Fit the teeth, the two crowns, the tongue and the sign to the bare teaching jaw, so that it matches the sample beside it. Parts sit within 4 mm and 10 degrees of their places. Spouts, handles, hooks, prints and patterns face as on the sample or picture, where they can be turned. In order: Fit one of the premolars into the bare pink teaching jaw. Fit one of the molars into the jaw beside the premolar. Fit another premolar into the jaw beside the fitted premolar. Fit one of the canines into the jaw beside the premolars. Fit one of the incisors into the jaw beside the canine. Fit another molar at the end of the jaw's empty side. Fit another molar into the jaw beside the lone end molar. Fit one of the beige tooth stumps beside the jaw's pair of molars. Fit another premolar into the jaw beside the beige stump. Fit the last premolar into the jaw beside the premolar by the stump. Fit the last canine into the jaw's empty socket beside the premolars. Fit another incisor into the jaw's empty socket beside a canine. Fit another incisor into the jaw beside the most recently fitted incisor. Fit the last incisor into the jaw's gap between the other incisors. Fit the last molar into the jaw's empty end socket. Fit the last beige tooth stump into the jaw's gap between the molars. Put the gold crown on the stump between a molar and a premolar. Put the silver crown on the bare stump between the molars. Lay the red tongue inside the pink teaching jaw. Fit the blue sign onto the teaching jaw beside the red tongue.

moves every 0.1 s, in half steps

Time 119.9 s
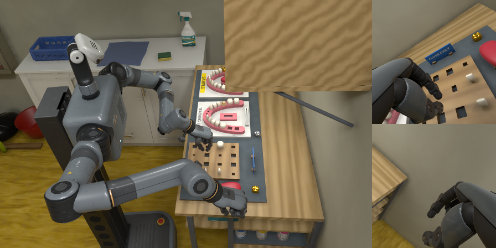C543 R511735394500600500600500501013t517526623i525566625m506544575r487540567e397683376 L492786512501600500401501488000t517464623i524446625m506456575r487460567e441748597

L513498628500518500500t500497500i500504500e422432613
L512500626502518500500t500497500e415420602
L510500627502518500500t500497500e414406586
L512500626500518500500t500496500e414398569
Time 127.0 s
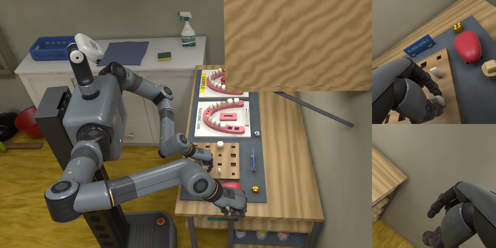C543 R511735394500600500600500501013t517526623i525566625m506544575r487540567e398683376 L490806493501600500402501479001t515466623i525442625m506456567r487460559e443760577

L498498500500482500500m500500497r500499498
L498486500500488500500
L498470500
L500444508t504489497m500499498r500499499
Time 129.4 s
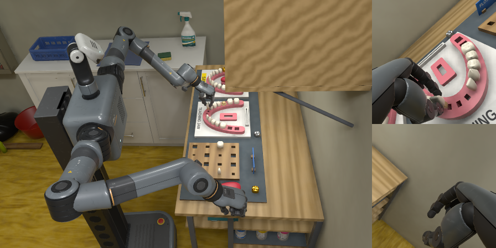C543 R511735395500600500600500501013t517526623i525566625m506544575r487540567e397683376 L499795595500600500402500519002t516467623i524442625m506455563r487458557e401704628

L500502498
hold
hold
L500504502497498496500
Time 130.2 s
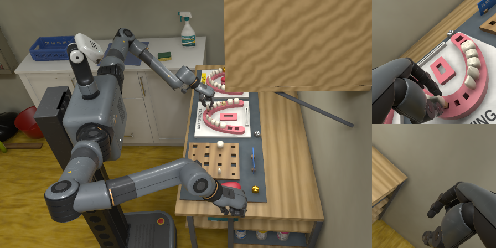C543 R511735395500600500600500501013t517526623i525566625m506544575r487540567e398683376 L499797595504600498402504517002t516467623i524442625m506455563r487458557e400706628

L500510500
hold
hold
L500502500
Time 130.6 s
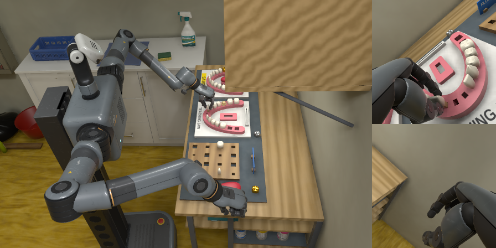C543 R511735394500600500600500501013t517526623i525566625m506544575r487540567e398683376 L499798595504600498402504517002t516467623i524442625m506455563r487458557e400707628

hold
L500504500500498500500t504487496i499512495r500499500
L500512500t505484495i499515494
L500520500
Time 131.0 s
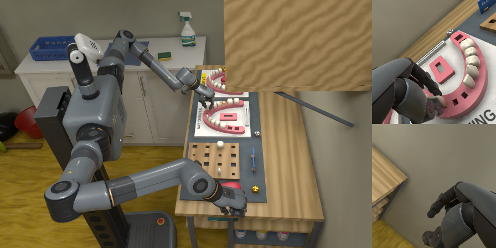C543 R511735394500600500600500501013t517526623i525566625m506544575r487540567e398683376 L499799595504600498401505516001t516466623i524442625m506455563r486457557e400708628

L498524502500498500500
L498526502
L500524500
L500520500
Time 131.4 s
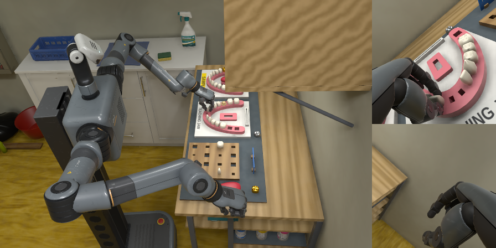C543 R511735394500600500600500501013t517526623i525566625m506544575r487540567e398683376 L499803595505600498401505516001t516466623i524442625m506455563r486457557e400712628

L498518502500498502500
L498516502
L500508500
L500502500
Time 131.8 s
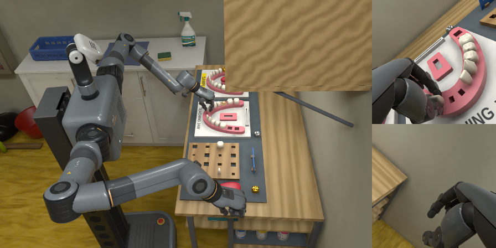C543 R511735394500600500600500501013t517526623i525566625m506544575r487540567e398683376 L499803595504600498401505515001t516466623i524442625m506455563r486457557e400712628

L498500502500500500500
hold
hold
Lt503488497i499512496
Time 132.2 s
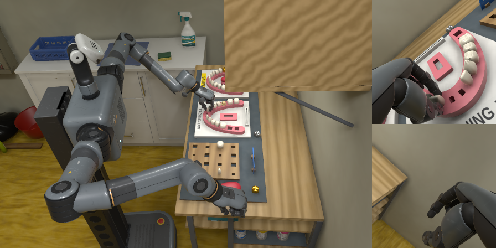C543 R511735394500600500600500501013t517526623i525566625m506544575r487540567e397683376 L499802595504600498401505515001t516466623i525442625m506455563r486457557e400711628

L500500500t501496499i500504499
L500498500t500501500i500499500
L500496500t500501500i500499500
L500484500t500502500i500499500
L499468496t500502500i500498500
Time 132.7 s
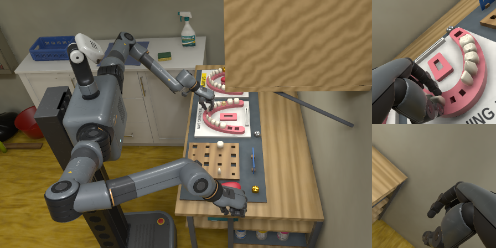C543 R511735395500600500600500501013t517526623i525566625m506544575r487540567e397683376 L499801595504600498401504515004t516468624i525439626m506455563r486457557e400710628

L492452473500498500500t501506500i501494500m500500502r500501501
L486444444500494500500t501510500i501490500m500500506r500501505
L476460407500492502500t501508500r500503507
L470482380500488502500t500505500m500500506r500502507
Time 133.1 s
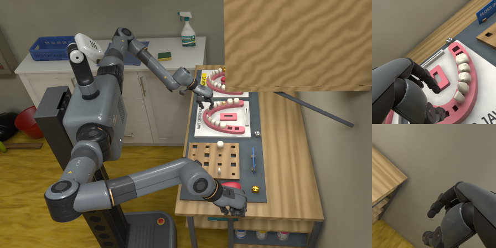C543 R511735395500600500600500501013t517526623i525566625m506544575r487540567e398683376 L496791583504600498401504511017t517476624i526431625m506455568r487459561e399705628

L468494370500486502500m500500505r500501505e518586498
R500500500 L468498368500488502500m500501505r500500503e532608487
L468500366500488502500m500501504e545624472
L468502368500488502500r500500501e558628453
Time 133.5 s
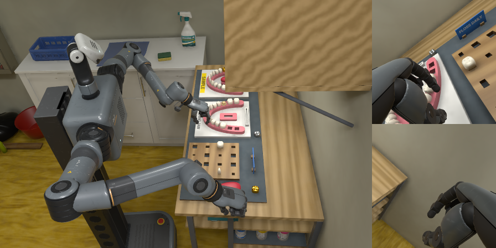C543 R511735394500600500600500501013t517526623i525566625m506544575r487540567e397683376 L490790558503600499400503502019t517478624i526429625m506456573r487460566e406728625

R500500500 L468500368502488502500e568624433
L468500368500486502500e576614414
L466500366500486502500e577600398
L466502368501488504500e573586382
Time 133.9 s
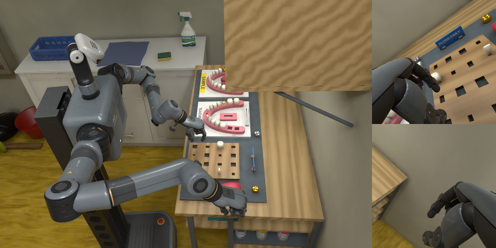C543 R511735395500600500600500501013t517526623i525566625m506544575r487540567e397683376 L482790525502600500400502491019t517478624i526429625m506456575r487460566e422753607

L469502374500488502500e564570378
L469506382500488502500e550554381
L476518405500492502500e531536406
L484530434498494502500e513522436
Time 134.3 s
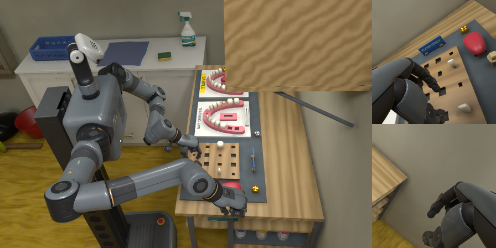C543 R511735394500600500600500501013t517526623i525566625m506544575r487540567e397683376 L475792499501600501402501482019t517478624i526429625m506456575r487460566e433765582

L491530467
L496524491
L498514500
hold
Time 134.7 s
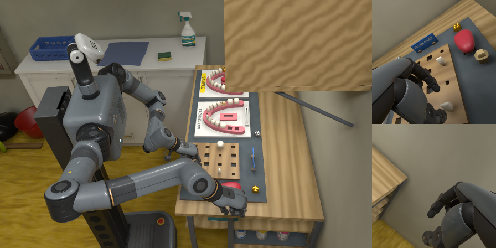C543 R511735395500600500600500501013t517526623i525566625m506544575r487540567e397683376 L474797495500600500402500481019t517478624i526429625m506456575r487460566e433767578

L500502500
hold
L500502500t500497500i500504500
L500516502500498500500i499505499
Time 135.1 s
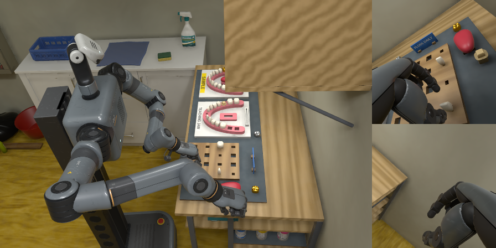C543 R511735394500600500600500501013t517526623i525566625m506544575r487540567e397683376 L474798495500600500402500481018t517478624i526430625m506456575r487460566e433767578

L498530502t500492499i499509498m500500498r500500498
L498534500500498500500t500499500i500502500m500500501r500500501
R500500500 L500532500t500499500i500499500m500500501r500500501
L500520500r500500501
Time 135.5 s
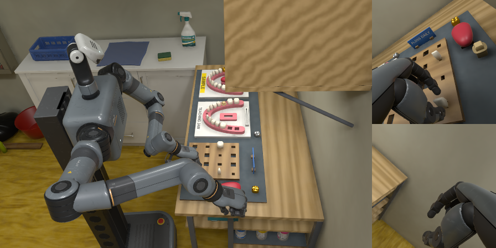C543 R511735395500600500600500501013t517526623i525566625m506544575r487540567e397683376 L474804495500600500402500479011t517474623i525435625m506457575r487460567e431769578

L500510500i500498500
hold
hold
hold
Lt500495500i500504500
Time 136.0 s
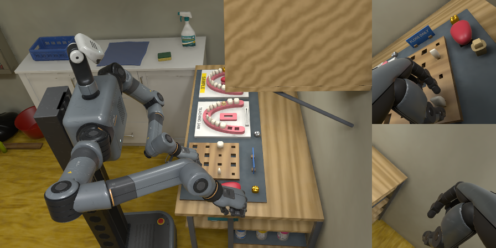C543 R511735394500600500600500501013t517526623i525566625m506544575r487540567e398683376 L474806495500600500402500479012t517474624i525433625m506456575r487460567e430769578

hold
Lt500495500i500504500
Lt500496500i500505500
Lt500496500
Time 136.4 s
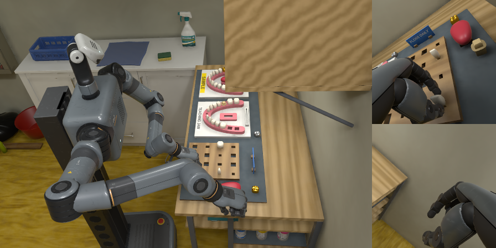C543 R511735394500600500600500501013t517526623i525566625m506544575r487540567e398683376 L474806495500600500402500479004t517468624i525439625m506456575r487460567e430769578

Lt500496500i500505500
Lt500499499i500502499
Lt501495498i500505498m500500498r500500499
Lt501491497i499509497m500500497r500500497
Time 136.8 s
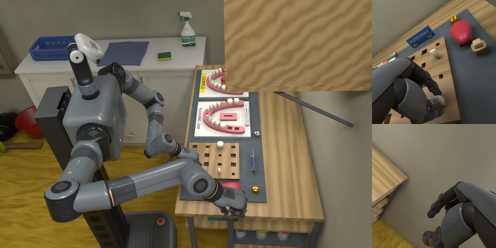C543 R511735394500600500600500501013t517526623i525566625m506544575r487540567e398683376 L474806495500600500402500479002t517467623i525440625m506456574r487460566e430769578

Lt501490497i499509497
Lm500500497r500500497
Lt502490498i499509497m500500497r500500497
Lm500500497r500500497
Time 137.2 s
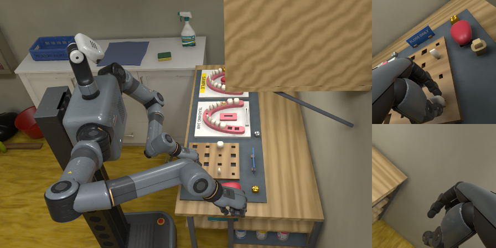C543 R511735394500600500600500501013t517526623i525566625m506544575r487540567e398683376 L474806495500600500402500479001t516466623i525441625m506456570r487460562e430769578

Lm500500497r500500497
hold
Lt503491497m500500497r500499497
hold
L498500502m500500497r500499498
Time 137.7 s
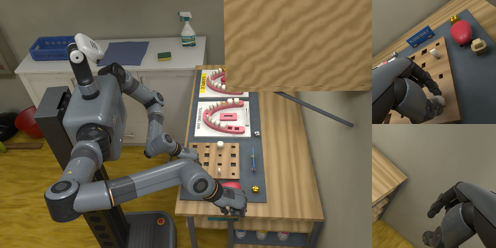C543 R511735394500600500600500501013t517526623i525566625m506544575r487540567e398683376 L474806495500600500402500479001t516466623i525441625m506456567r487459558e430769578

hold
Lm500499498r500499499
hold
hold
L498500500500492500500
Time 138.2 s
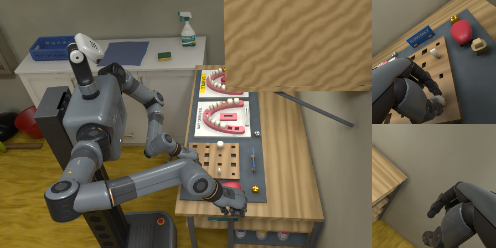C543 R511735394500600500600500501013t517526623i525566625m506544575r487540567e398683376 L474806495500600500402500479001t516466623i525441625m506455564r487458557e430769578

L496498501500484500500
L496488501500488500500
L498472500e509496494
L501444506e516490501
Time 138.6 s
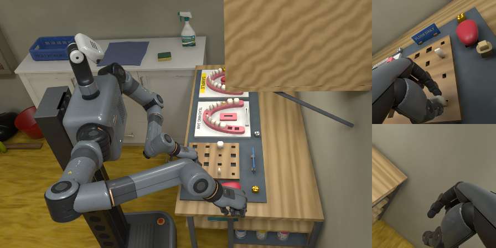C543 R511735394500600500600500501013t517526623i525566625m506544575r487540567e398683376 L473803495500600500404500472001t516466623i525441625m506455564r487458557e430770576

L504424520e516488507
L514426554502502500500e506482538
L523440587502504500500e491472573
L525466609500506500500e470466598
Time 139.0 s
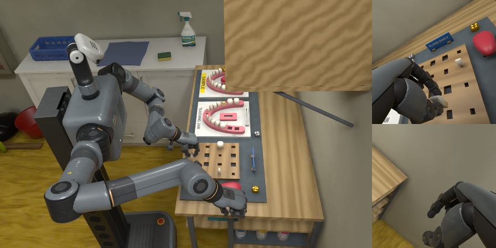C543 R511735394500600500600500501013t517526623i525566625m506544575r487540567e397683376 L476789503501600500404501473001t516466623i525441625m506455564r487458557e431765584

L527488617500506500500e451458608
L528498621500506500500e439448609
L530498620500506500500e434436602
L529500619502506500500e431428590
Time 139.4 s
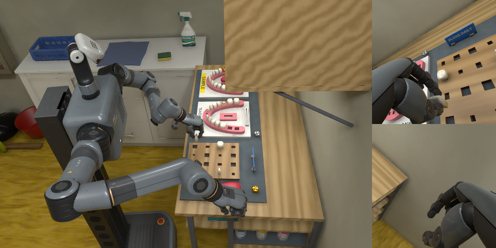C543 R511735395500600500600500501013t517526623i525566625m506544575r487540567e398683376 L482786529500600500403500478001t516466623i525441625m506455564r487458557e418754608

L529500619502506500500e429418580
R500500498 L529500619500506500500
L529498619500506498500
R500500502 L530500620502506498500
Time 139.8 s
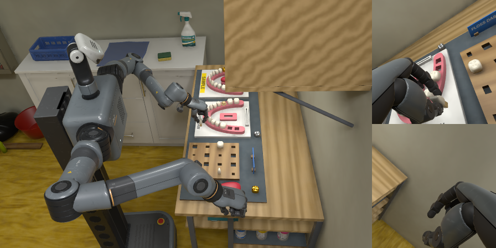C543 R511735394500600500600500501013t517526623i525566625m506544575r487540567e397683376 L489786559500600500401500483001t516466623i525441625m506455564r487458557e403735623

L529500619502504500500
L528502613500504500500e468410521
L526510603500506500500e476426513
L518526578
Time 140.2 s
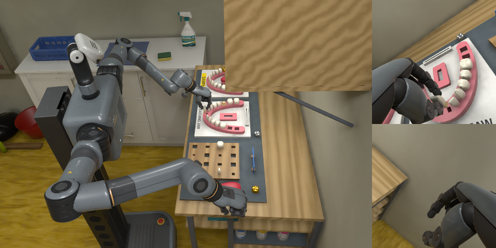C543 R511735395500600500600500501013t517526623i525566625m506544575r487540567e398683376 L494787582500600500401500487001t516466623i525441625m506455564r487458557e396716628

L512540549
L505536522500500498500
L501524506
L500514498
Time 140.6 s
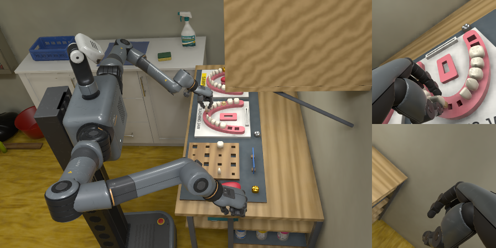C543 R511735395500600500600500501013t517526623i525566625m506544575r487540567e398683376 L497794591500600500401500488001t516466623i525441625m506455564r487458557e395720628

L500504498
hold
L500500500
hold
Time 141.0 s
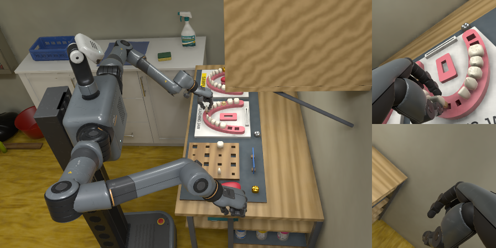C543 R511735395500600500600500501013t517526623i525566625m506544575r487540567e398683376 L497795590501600500401501488001t516466623i525441625m506455564r487458557e395721627

L498504500499498496500
L496508501499496494500
L496510503499496494500t503491497m500500499r500499499
L498510500
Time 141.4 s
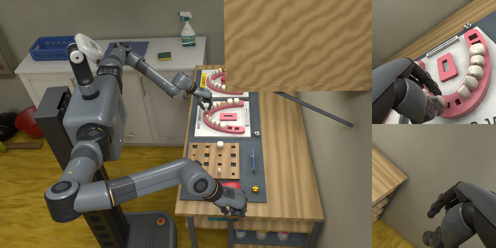C543 R511735395500600500600500501013t517526623i525566625m506544575r487540567e398683376 L496797591504600499401504485001t516466623i525441625m506455564r486457557e393723627

L500510500500498498500
L500510500
hold
hold
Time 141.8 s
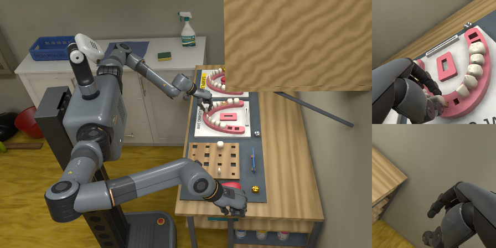C543 R511735395500600500600500501013t517526623i525566625m506544575r487540567e398683376 L496798591505600499401505485001t517466623i525441625m506455563r486457556e392725627

L500502500
hold
R500500500 L500504500t503489497i499512496
L500512500t504487496i499514494
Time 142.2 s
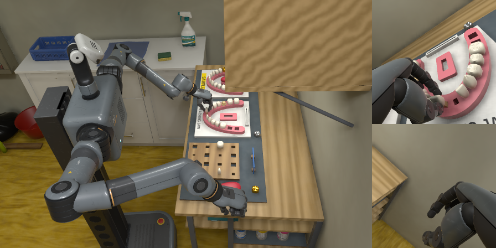C543 R511735395500600500600500501013t517526623i525566625m506544575r487540567e398683376 L496798591505600499401505485001t517466623i525441625m506455563r486457556e392725627

L500520500t504486496
L498524500500498500500
L498526500
L500524502500498502500
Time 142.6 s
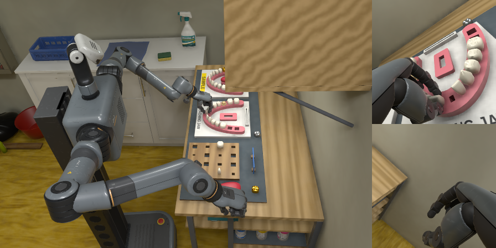C543 R511735394500600500600500501013t517526623i525566625m506544575r487540567e398683376 L496802590505600499401505484001t517466623i525441624m506455563r486457556e392729626

L500518502
L498518502
hold
L498510502
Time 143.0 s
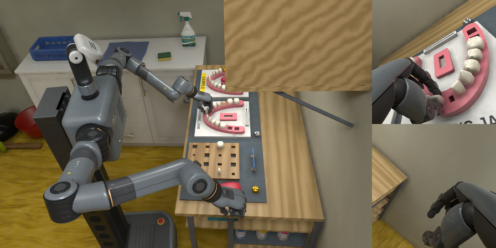C543 R511735394500600500600500501013t517526623i525566625m506544575r487540567e398683376 L496803590505600500401505484001t517466623i525441624m506455563r486457556e392730625

L498502502
R502500502 L500502502
L498502502
hold
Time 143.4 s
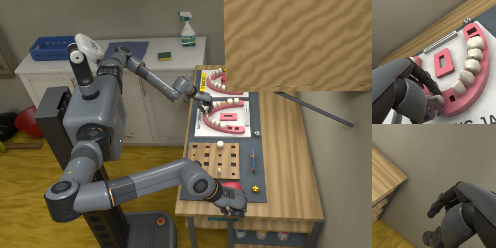C543 R511735394500600500600500501013t517526623i525566625m506544575r487540567e397683376 L496802590504600499401504483001t517466623i525441624m506455563r486457556e392729626

hold
Lt502490497i499511496
L500500502t501496499i500504499
L500498502t500501500i500499500
L500496502t500501500i500499500
L500486500t500502500i500498500
